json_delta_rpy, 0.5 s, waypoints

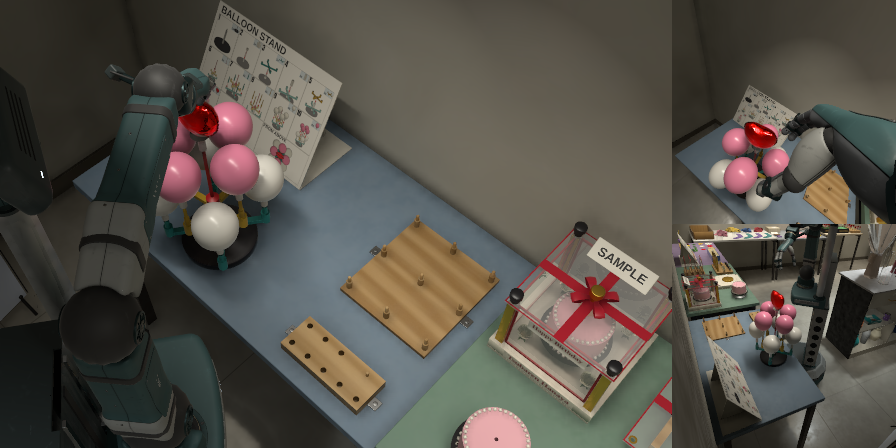R 158 462 574, -30 24 -92, 70 72 -4, 78, tips 15 0 124, 21 94 125, 4 93 125. Base. Camera 243 -533 1597, 11 57 -82, 98 -18 1

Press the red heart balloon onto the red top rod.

{"done": true}
